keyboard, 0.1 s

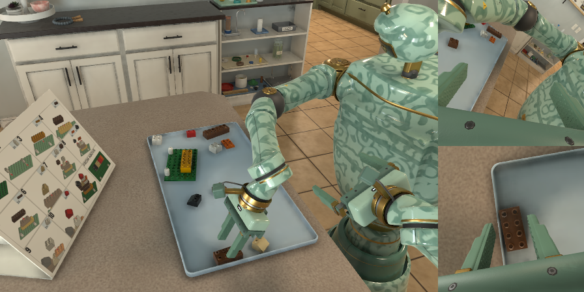R 21 650 547, -41 90 -15, -38 -2 92, 44. L 251 461 565, -32 26 91, 83 -40 40, 110. Base. Camera 707, 0 57 82, 100 0 0

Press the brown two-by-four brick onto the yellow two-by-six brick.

-
